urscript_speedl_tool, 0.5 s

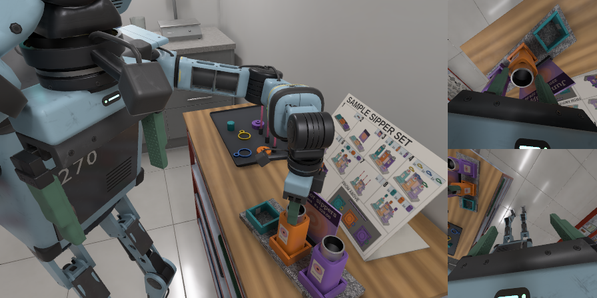R -112 200 219, 0 100 0, -47 0 -88, 110. L 153 488 453, 0 100 -1, 43 1 90, 56. Base. Camera 658, -1 57 82, 100 2 0

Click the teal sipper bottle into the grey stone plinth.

speedl(in_tool([0.000, 0.000, 0.000, 0.00, 0.00, 0.00]), a=5) # right
rq_move(0) # right
speedl(in_tool([0.009, 0.112, -0.075, 0.00, 0.01, -0.11]), a=5) # left
rq_move(117) # left
set_base([0.000, 0.000, 0.000])
